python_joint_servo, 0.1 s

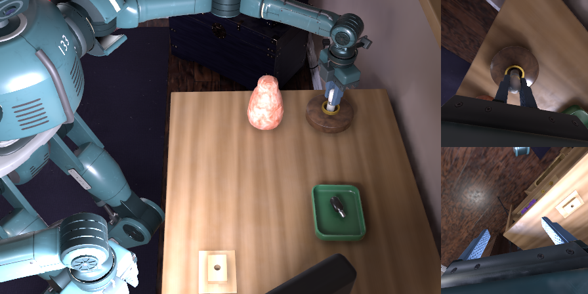R joints 105 51 -93 94 -80 98 -137, 482 -268 973, 0 0 -100, 0 100 0, 110. L joints 79 56 -77 52 83 -89 -127, 535 517 835, 0 0 -100, 85 -53 0, 21. Torso joints 306. Base. Camera 841 -493 1823, -35 55 -76, 84 54 0
right.servo_j([1.838, 0.890, -1.626, 1.640, -1.391, 1.711, -2.383])
right.gripper.move(0.110)
left.servo_j([1.378, 0.971, -1.342, 0.905, 1.444, -1.560, -2.212])
left.gripper.move(0.021)
torso.move(0.306)
base.move(0.000, 0.000, 0.000)

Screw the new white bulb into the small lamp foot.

right.servo_j([1.838, 0.888, -1.626, 1.639, -1.391, 1.711, -2.383])
left.servo_j([1.373, 0.963, -1.334, 0.894, 1.434, -1.563, -2.657])
left.gripper.move(0.013)
